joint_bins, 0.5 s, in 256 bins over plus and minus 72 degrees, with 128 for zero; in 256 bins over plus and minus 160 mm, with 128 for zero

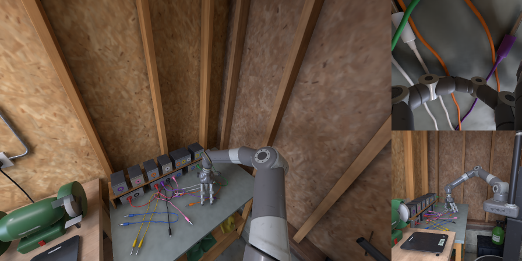R joints 34 63 51 91 -67 70 -166, 623 17 9, -14 7 -99, -99 2 14, 0, tips 0 -13 156, 30 103 173, 0 3 159, -30 105 172. Torso joints 751. Base. Camera 30 147 846, 86 -9 -50, -11 -99 0

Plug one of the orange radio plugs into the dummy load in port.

133 129 128 126 128 130 130 0 128 129 127 128 130 128 128 125 126 128 127 129 128 128 128 128
